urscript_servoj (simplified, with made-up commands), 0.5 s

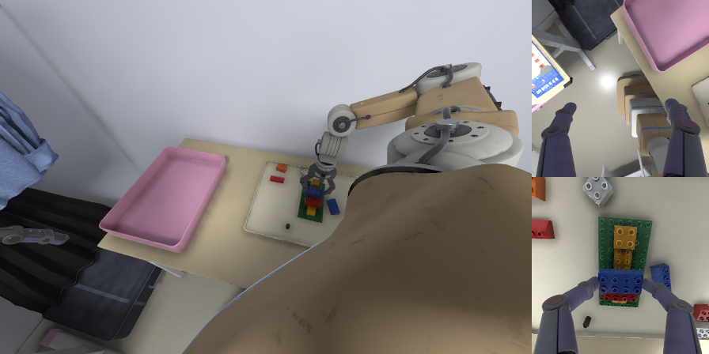R joints 63 86 -94 118 -62 -16 -94, 216 -472 815, 0 0 -100, -85 -52 0, 57, tips 0 -37 145, 0 37 146. L joints 125 20 -108 94 -83 31 -109, 400 194 1090, 0 0 -100, 0 -100 0, 126, tips 0 75 146, 0 -74 147. Torso joints 527. Base. Head -45 51. Camera 73 -56 1391, 44 -44 -78, -71 -71 0
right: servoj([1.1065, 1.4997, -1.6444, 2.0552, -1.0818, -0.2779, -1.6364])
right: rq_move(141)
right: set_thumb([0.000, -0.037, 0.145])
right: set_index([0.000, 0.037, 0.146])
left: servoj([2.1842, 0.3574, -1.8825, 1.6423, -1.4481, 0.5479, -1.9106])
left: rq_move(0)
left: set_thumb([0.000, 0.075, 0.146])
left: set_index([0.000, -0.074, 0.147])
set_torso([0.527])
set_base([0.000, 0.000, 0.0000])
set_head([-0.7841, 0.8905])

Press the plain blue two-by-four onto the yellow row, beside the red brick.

right: servoj([1.0880, 1.4909, -1.6536, 2.0368, -1.0620, -0.2858, -1.6233])
right: rq_move(170)
right: set_thumb([0.000, -0.004, 0.135])
right: set_index([0.000, -0.009, 0.128])
set_base([0.000, 0.000, 0.0002])
